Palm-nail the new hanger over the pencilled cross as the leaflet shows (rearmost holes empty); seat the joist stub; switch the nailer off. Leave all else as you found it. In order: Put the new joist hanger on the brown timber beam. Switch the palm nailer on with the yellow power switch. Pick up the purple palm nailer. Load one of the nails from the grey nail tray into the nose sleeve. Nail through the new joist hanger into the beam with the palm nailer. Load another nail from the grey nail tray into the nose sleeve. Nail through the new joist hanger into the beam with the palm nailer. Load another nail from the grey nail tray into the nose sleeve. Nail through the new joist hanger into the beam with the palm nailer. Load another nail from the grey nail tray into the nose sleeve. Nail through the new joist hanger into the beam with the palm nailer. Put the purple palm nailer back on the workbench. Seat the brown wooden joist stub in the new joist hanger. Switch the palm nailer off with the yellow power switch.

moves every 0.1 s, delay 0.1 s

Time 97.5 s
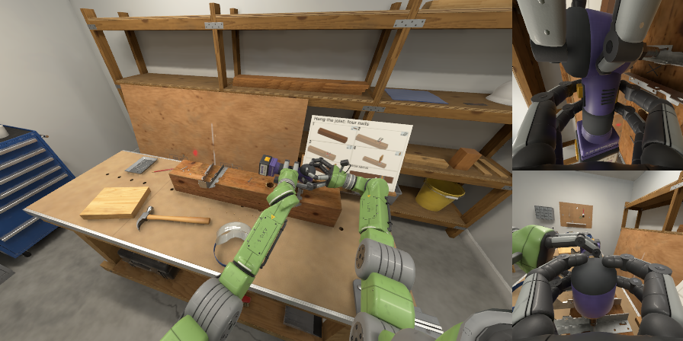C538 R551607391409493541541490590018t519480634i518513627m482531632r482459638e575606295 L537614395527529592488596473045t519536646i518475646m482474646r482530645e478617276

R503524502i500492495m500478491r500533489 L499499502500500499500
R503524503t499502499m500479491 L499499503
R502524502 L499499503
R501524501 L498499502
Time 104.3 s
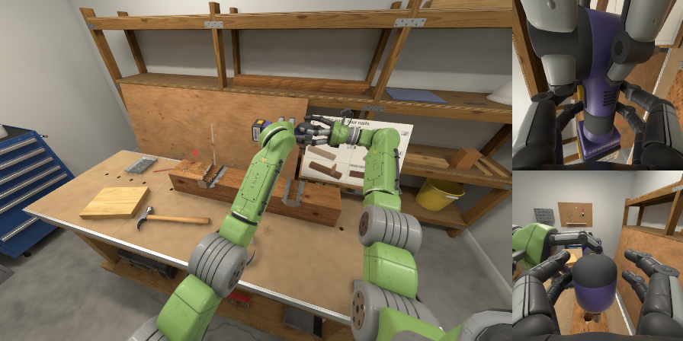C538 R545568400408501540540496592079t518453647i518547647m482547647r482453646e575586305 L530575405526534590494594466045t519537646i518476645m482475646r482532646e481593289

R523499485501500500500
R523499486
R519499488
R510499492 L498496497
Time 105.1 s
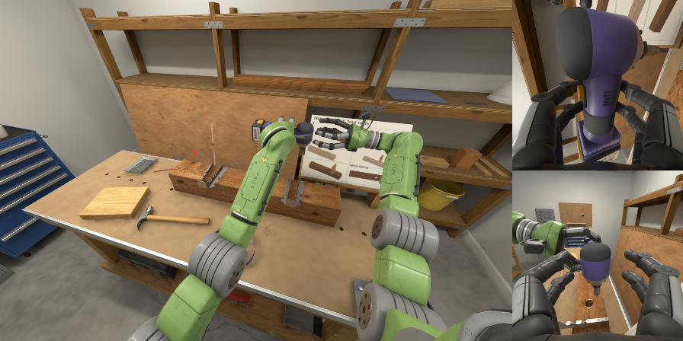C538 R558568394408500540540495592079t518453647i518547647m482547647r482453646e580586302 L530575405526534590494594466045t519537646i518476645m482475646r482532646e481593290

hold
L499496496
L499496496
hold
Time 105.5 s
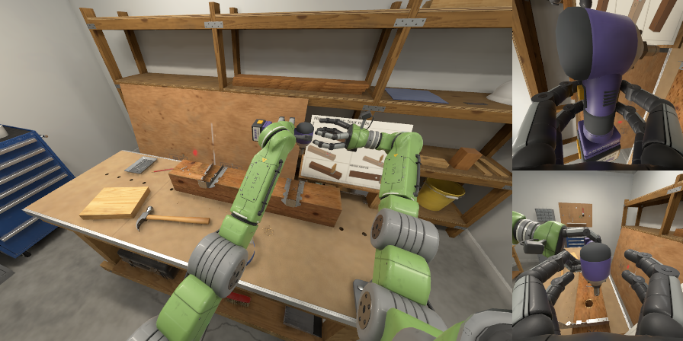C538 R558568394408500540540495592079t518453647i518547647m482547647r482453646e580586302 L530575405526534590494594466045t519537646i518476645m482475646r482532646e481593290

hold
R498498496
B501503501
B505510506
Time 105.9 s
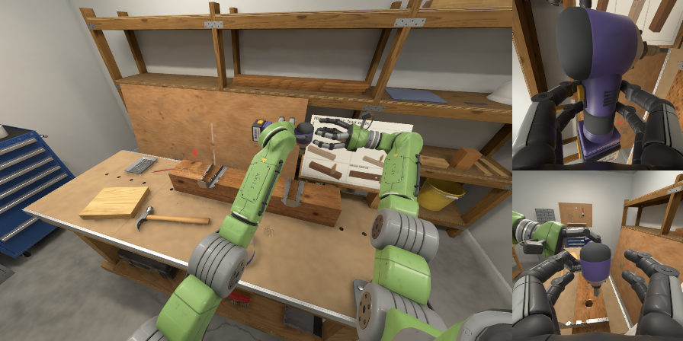C538 R558568394408500540540495592079t518453647i518547647m482547647r482453646e580586302 L530575405526534590494594466045t519537646i518476645m482475646r482532646e481593289

B511521512
B517532517
B521542522
Li500534484m500535483r500456481 B524549527
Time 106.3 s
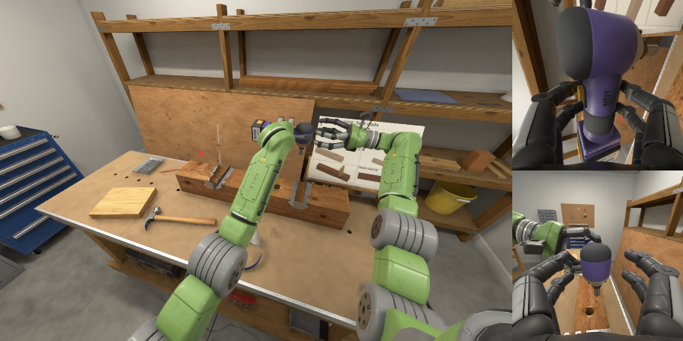C538 R556568395408500540540496592079t518453647i518547647m482547647r482453646e577587304 L529575405525534590493594466045t519537646i518476645m482475646r482532646e477593291

R495499498 B527555530
B529558532
B529560532
B528560532
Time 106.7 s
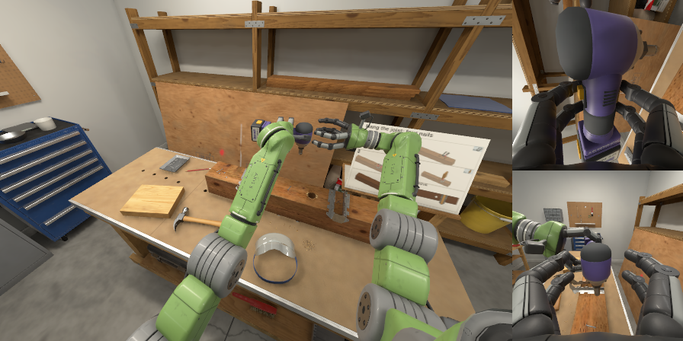C538 R557569394408501540540496592079t518453647i518547647m482547647r482453646e576587304 L529575405526535590494594466045t519537646i518476645m482475646r482532646e476593290

B528557531
B526553529
B523546526
B519538521
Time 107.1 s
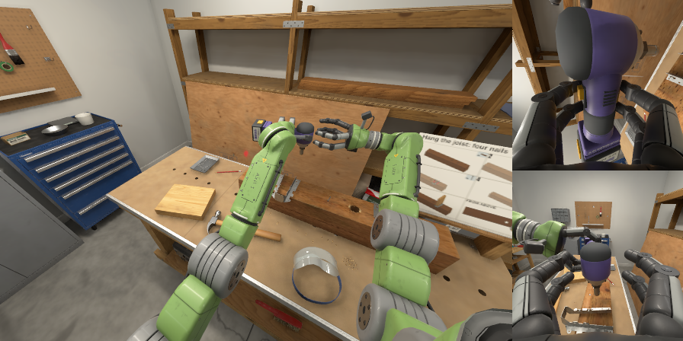C538 R558568394408501540540495592079t518453647i518547647m482547647r482453646e581587301 L530575405526534590494594466045t519536646i518476645m482475646r482532646e481593289

B514528516
B509518510
B504508504
B505506503
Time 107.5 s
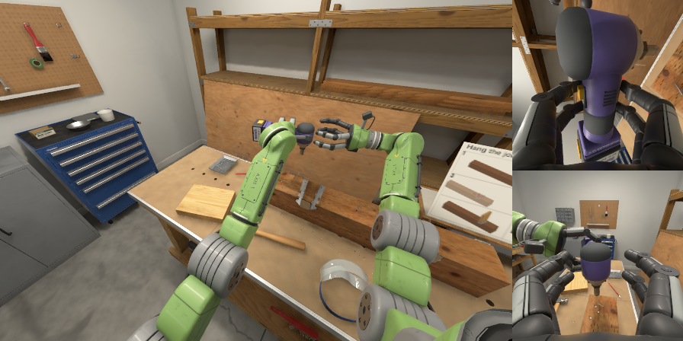C539 R559568393408501540540495592079t518453647i518547647m482547647r482453646e583587300 L531575404526534590494594466045t519537646i518476645m482475646r482532646e483593288

B511511508
L498497499 B519521514
B527530520
B534537526
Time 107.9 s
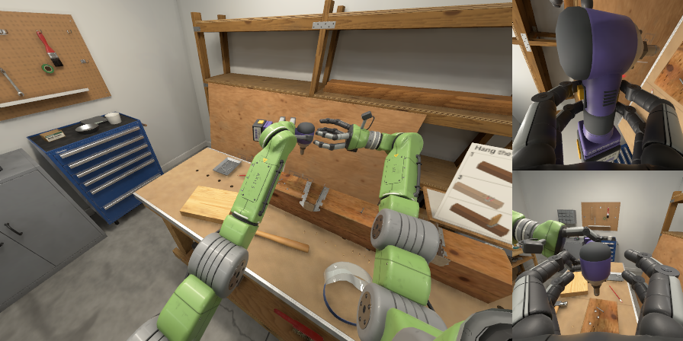C538 R557568395408499540540495592079t518453647i518547647m482547647r482453646e577587305 L530574405526534591493594467045t519537646i518476645m482475646r482532646e477593292

B539543530
B542547532
B544550533
B545550533
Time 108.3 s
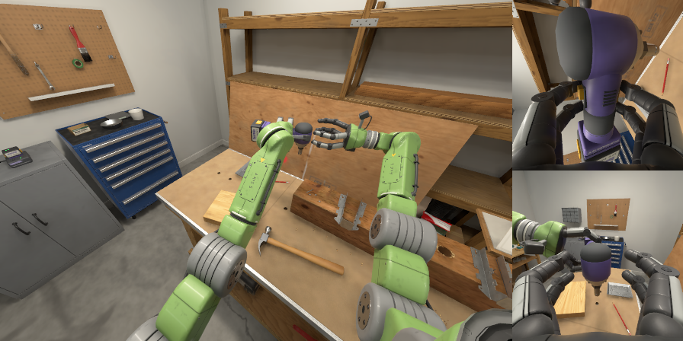C538 R557569395408501540540496592079t518453647i518547647m482547647r482453646e576587305 L529576405526535590494594466045t519537646i518476645m482475646r482532646e477593291

B543549533
B541546531
B537542529
B533536525
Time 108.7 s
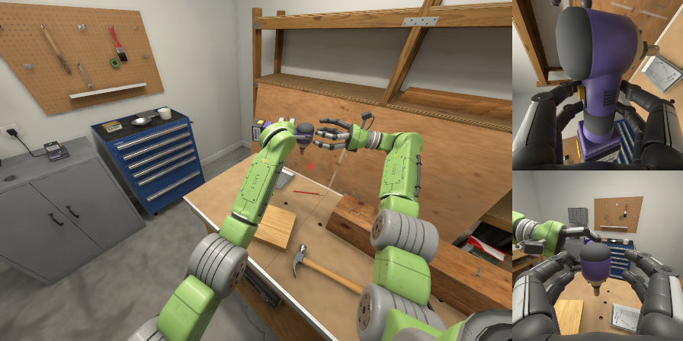C538 R558569394408500540540496592079t518453647i518547647m482547647r482453646e580587301 L530575404526534590494594466045t519537646i518476645m482475646r482532646e481593289

B526528520
B519520514
B510511508
B505505503
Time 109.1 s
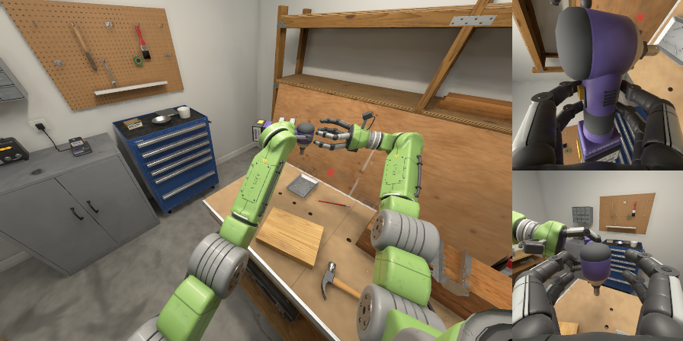C539 R559568393408501540540496592079t518453647i518547647m482547647r482453646e583587299 L531575404526535590494594466045t519537646i518476645m482475646r482532646e483593287

B506504503
B513508507
B521513513
B529518517
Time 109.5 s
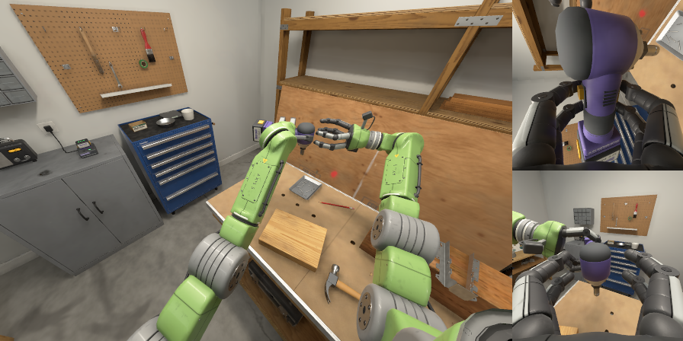C538 R558568394408500540540495592079t518453647i518547647m482547647r482453646e579587304 L530574405526534591493594467045t519537646i518476645m482475646r482532646e479593292

B536523521
B541527524
B544529526
B547530527
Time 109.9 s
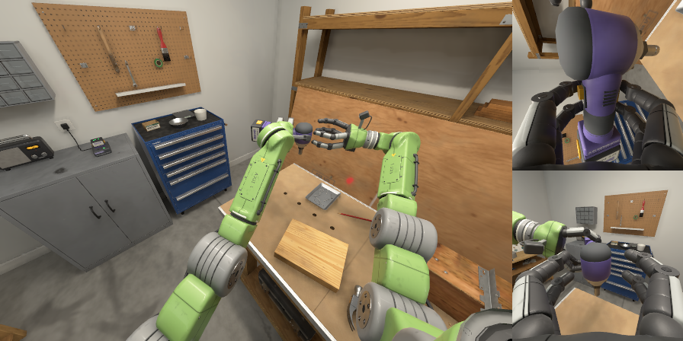C538 R557569395408501540540496592079t518453647i518547647m482547647r482453646e580586302 L529575405526535590494594466045t519537646i518476645m482475646r482532646e480593290

B548532528
B548532528
B548531528
B546530527
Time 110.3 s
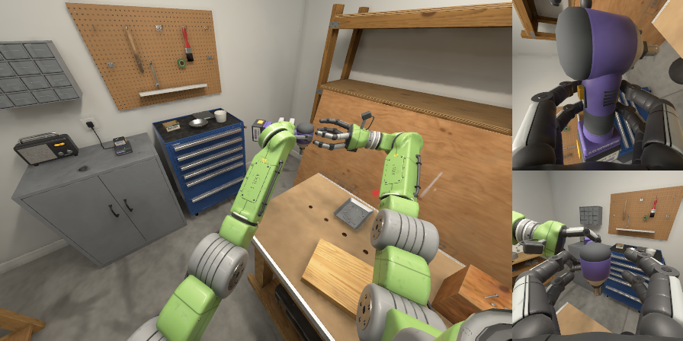C538 R558568394408500540540495592079t518453647i518547647m482547647r482453646e580587302 L530575405526534590494594466045t519537646i518476645m482475646r482532646e480593290

B542528525
B538525523
B533521519
B526516515
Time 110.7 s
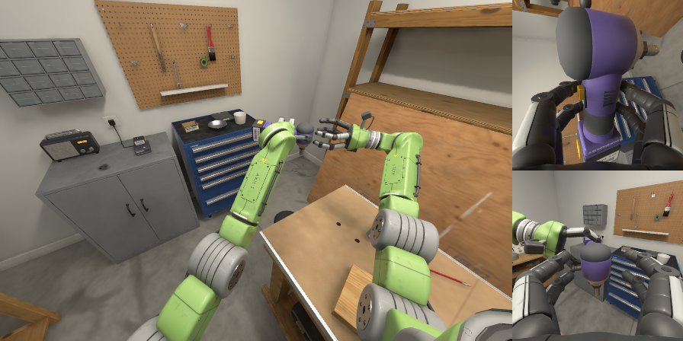C539 R558569394408501540540496592079t518453647i518547647m482547647r482453646e581587300 L530575404526535590494594466045t519537646i518476645m482475646r482532646e482593288

B518511511
B510507507
hold
hold
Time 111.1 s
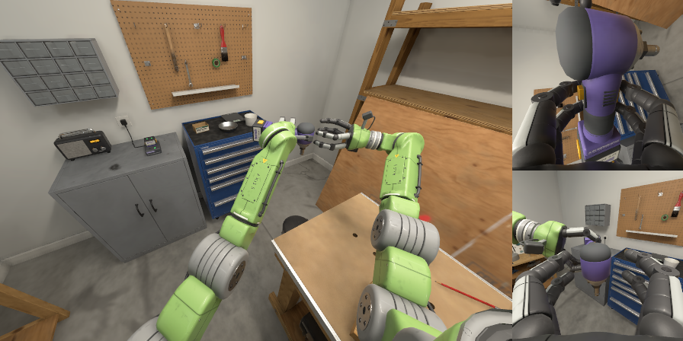C539 R559568393408501540540496592079t518453647i518547647m482547647r482453646e581587300 L530575404526534590494594466045t519537646i518476645m482475646r482532646e481593288

hold
hold
hold
hold
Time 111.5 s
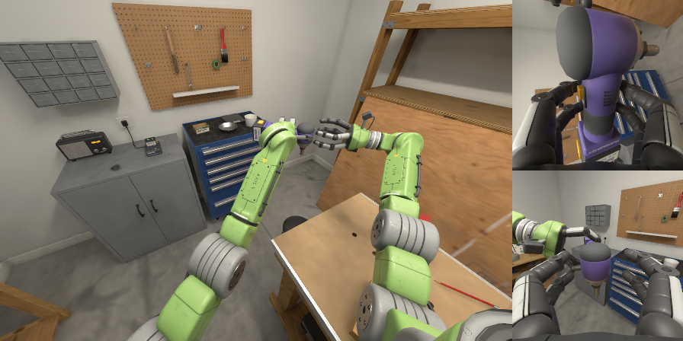C538 R558568394408500540540495592079t518453647i518547647m482547647r482453646e580587302 L530574404526534590494594466045t519537646i518476645m482475646r482532646e480593290

hold
hold
hold
hold
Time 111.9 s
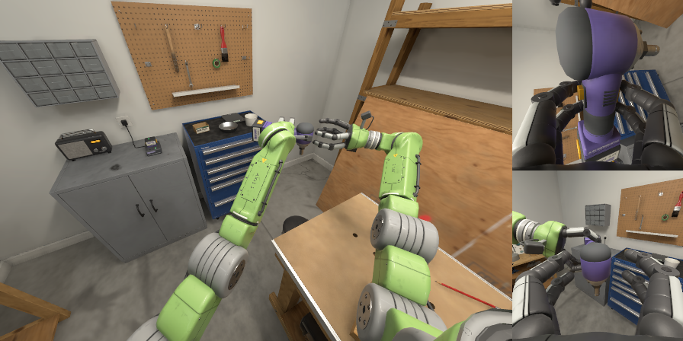C538 R558569394408501540540496592079t518453647i518547647m482547647r482453646e581587301 L530575405526534590494594466045t519537646i518476645m482475646r482532646e481593289

R510500491502500498500t500501500i500498500m500499500r500502500
R521504487503500495500t500507496i500493495m500493495r500508494
R526510485506500491500t500511490i500488488m500489488r500512487
R525516484509500486500t500511487i500487485m500487485r500512486 L498496497
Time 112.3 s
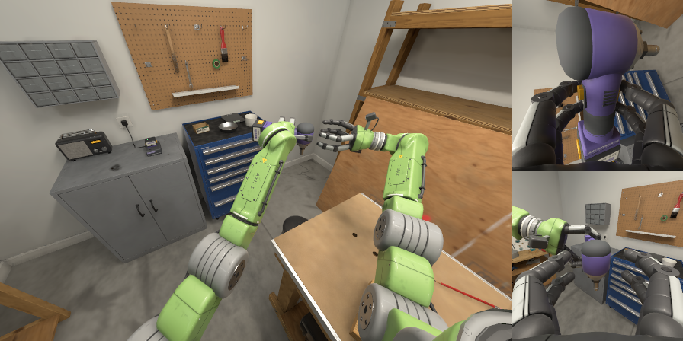C538 R561569393408501540540493592077t518453647i518546646m482546647r482455646e583586301 L530575405526534590494594466045t519537646i518476645m482475646r482532646e481593290

R524518484511500484500t500511488i500489489m500489489r500511490
R523517484511500484500t500508493i500489495m500490495r500510496
R523517484511500484500i500490499m500490498r500510499
R523518484511500483500t500503499i500488500m500489499r500512500
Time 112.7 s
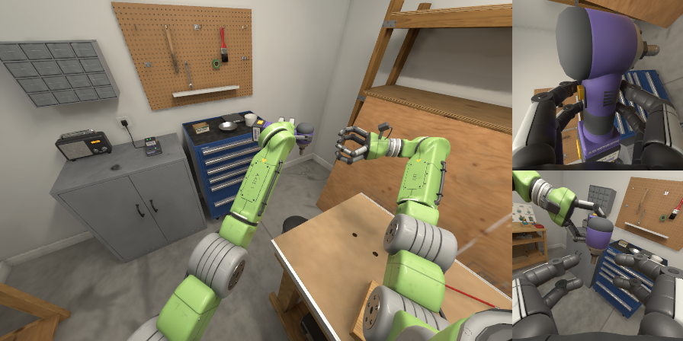C538 R574578387410515542536471589042t518471631i518528631m482528631r482472631e587588298 L530575405526534590494594466045t519537646i518476645m482475646r482532646e480593289

R523519484510500483500t500505500i500488500m500488500r500512500
R523519484510500484500t500506500i500495500m500495500r500505500
R523518484510499484500t500509500i500495500m500495500r500504500
R523518484510498483500t500508500i500499499m500499499r500501499
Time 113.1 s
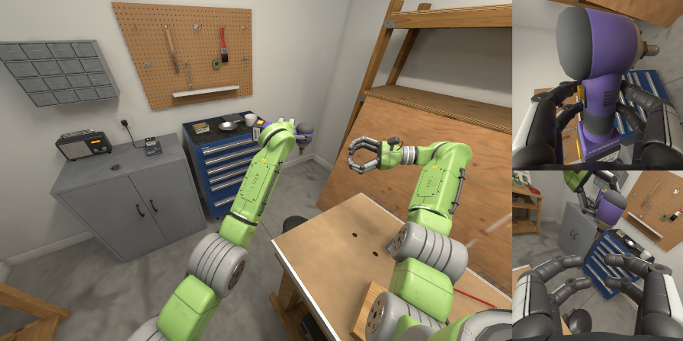C538 R583585382415528545529452583025t518475631i518516631m482517631r482484631e591591294 L530575405526534590494594466045t519537646i518476645m482475646r482532646e480593290

R523518485509496483500t500502498i500492496m500492496r500509496
R523518485508495483500t500501500i500499500m500498500r500501500
R523518485508495483500t500504501
R523518485508495483500t500506499i500494498m500495498r500506498
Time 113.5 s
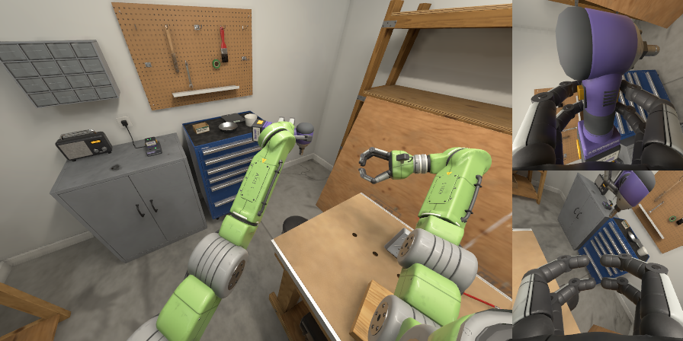C538 R595596376422543547509435575013t518482630i518511629m482511629r482490629e594592291 L530575405526534590494594466045t519537646i518476645m482475646r482532646e480593290

R523518485508495483500t500502500i500501501m500501501r500499501
R523518484508495483500t500501500i500502501r500498501
R523518484508495483500
R523518485508495483500
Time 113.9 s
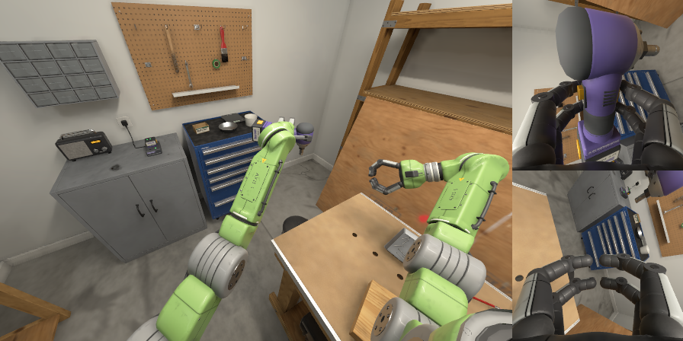C538 R606605371431555547487426566009t518486630i518511630m482512630r482489630e597595289 L530575405526534590494594466045t519537646i518476645m482475646r482532646e480593290

R523518485507493483500
R523518485505492483500
R522518485505492484500
R522519485504492484500
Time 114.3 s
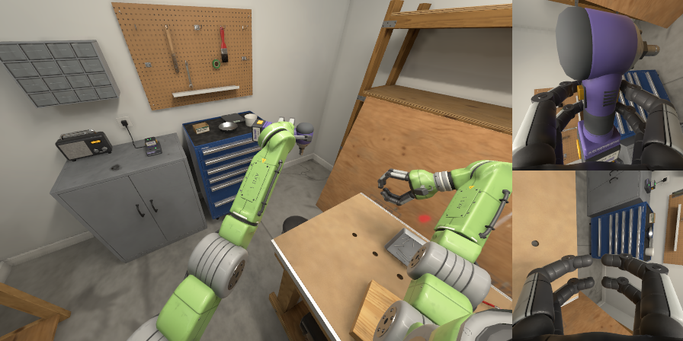C538 R616612366440564548466426557010t518487630i518513631m482513631r482487631e599598287 L530575405526534590494594466045t519537646i518476645m482475646r482532646e480593290

R523518485504491483500
R523517485504491483500
R522518484504491483500
R522519484504491483500
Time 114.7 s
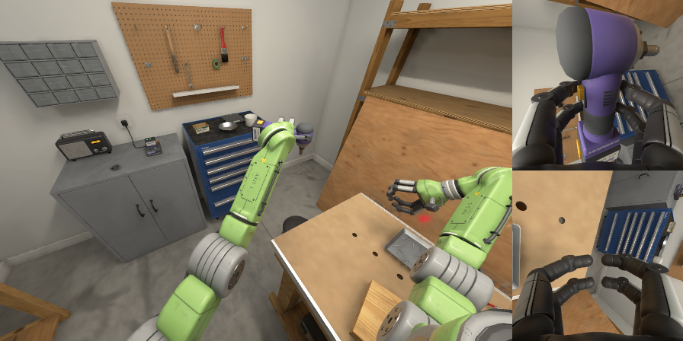C538 R628622360452575545439435545010t518487630i518513631m482513631r482487631e602601285 L530575405526534590494594466045t519537646i518476645m482475646r482532646e480593290

R522518485504491483500
R523518485503490484500
R523518485502489484500
R523518485501489484500
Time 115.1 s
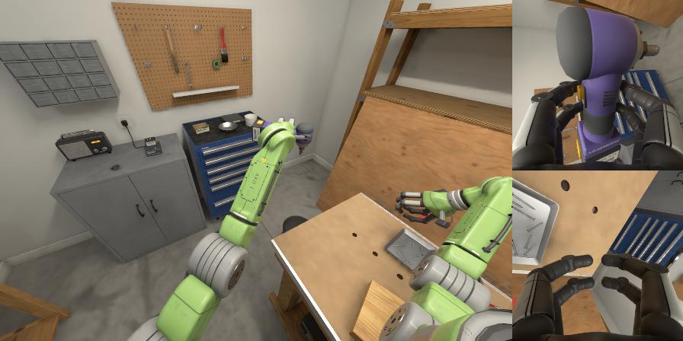C538 R637630355463582544422447534010t518487630i518513631m482513631r482487631e603607283 L530575405526534590494594466045t519537646i518476645m482475646r482532646e480593290

R522518486500489484500
R522518486499489484500
R522518485499489484500
R523518485500488484500
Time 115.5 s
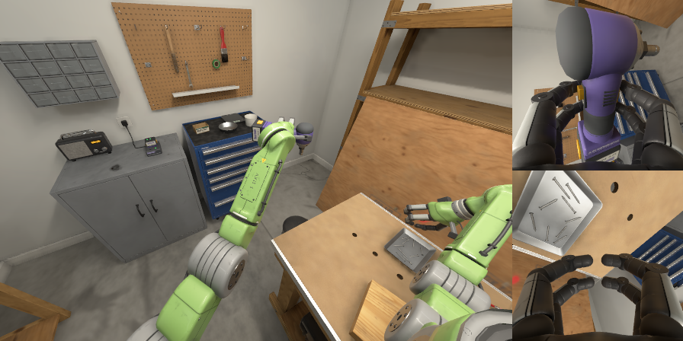C538 R649640350477590538406469517010t518487630i518513631m482513631r482487631e604611282 L530575405526534590494594466045t519537646i518476645m482475646r482532646e480593290

R523519485500488484500
R522521486500489485500
R518528487499491487500
R513535490499493490500
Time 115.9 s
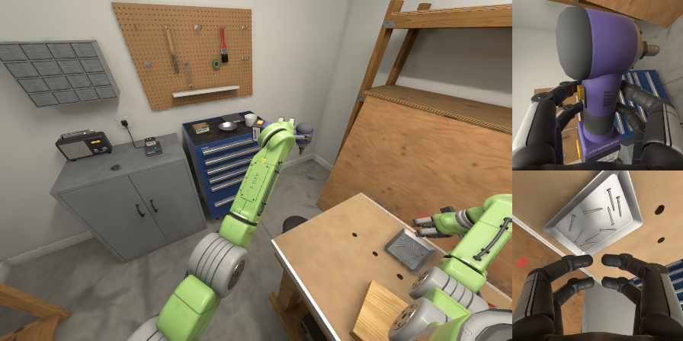C538 R660650344491593535400490500010t518487630i518513631m482513631r482487631e605615280 L530575405526534590494594466045t519537646i518476645m482475646r482532646e480593290

R506531493500496494500
R501522496501499497500
R499511498
hold
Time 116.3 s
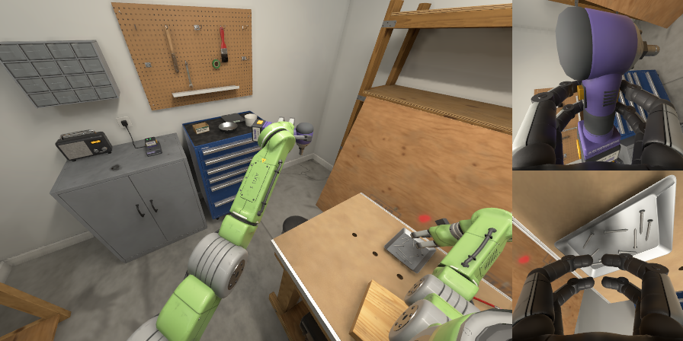C538 R664662342497594534400499493010t518487630i518513631m482513631r482487631e603620278 L529575405526534590494594466045t519537646i518476645m482475646r482532646e480593290

hold
hold
hold
hold
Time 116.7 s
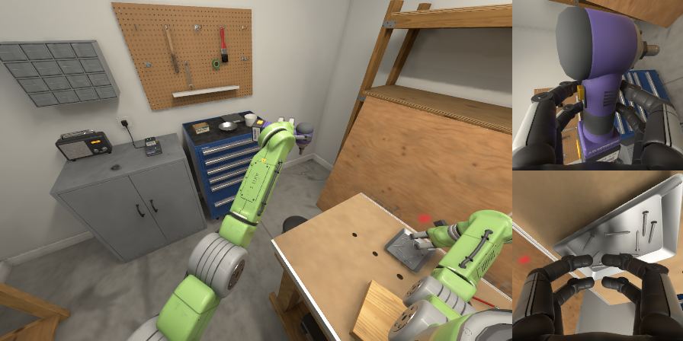C538 R664664342497594534400500493010t518487630i518513631m482513631r482487631e603620278 L530575405526534590494594466045t519537646i518476645m482475646r482532646e480593290

R498498499
R498497500 Li501534485m501535484r501456480
R498497499
hold
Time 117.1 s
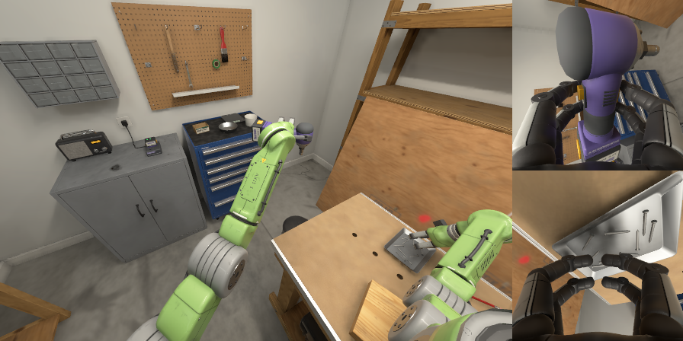C538 R664664342497594534400500493010t518487630i518513631m482513631r482487631e602620278 L530575405526534590494594466045t519537646i518476645m482475646r482532646e480593290

hold
R504504498
R509511499500501499500
R510514499
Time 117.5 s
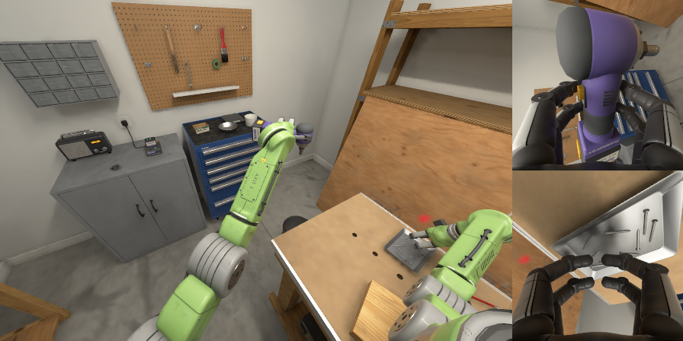C538 R665665343497594534400500493010t518487630i518513631m482513631r482487631e603619278 L530575405526534590494594466045t519536646i518476645m482475646r482532646e480593290

R507513499
R503511499
R500508498
R498503498
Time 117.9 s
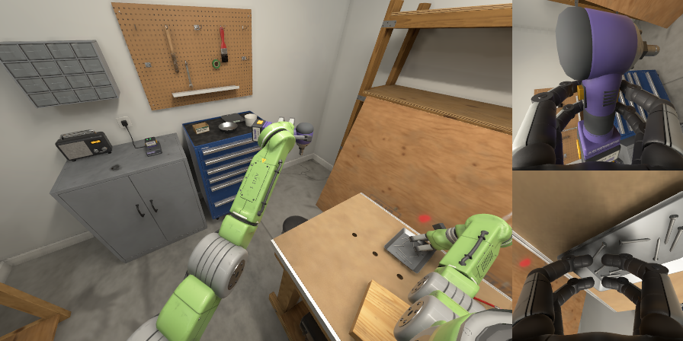C538 R668670343498594534400500494010t518487630i518513631m482513631r482487631e605617279 L530575405526534590494594466045t519536646i518476645m482475646r482532646e480593290

hold
hold
R499498498
hold
